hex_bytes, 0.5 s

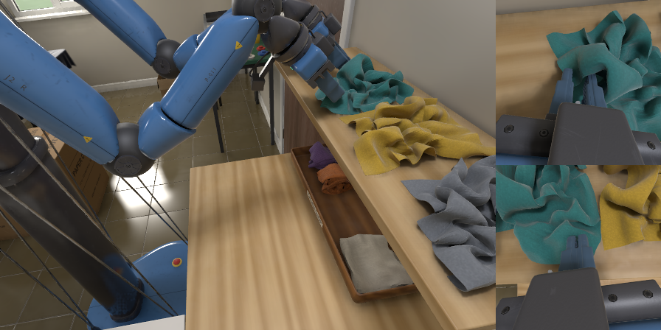R 152 248 499, 65 75 15, 23 0 -97, 2. L 215 253 640, 69 71 -14, -20 0 -98, 17. Base. Camera 668, -5 65 76, 100 8 0

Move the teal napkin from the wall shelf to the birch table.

800800800800800800F377EA8257B0800800800B8D800800800
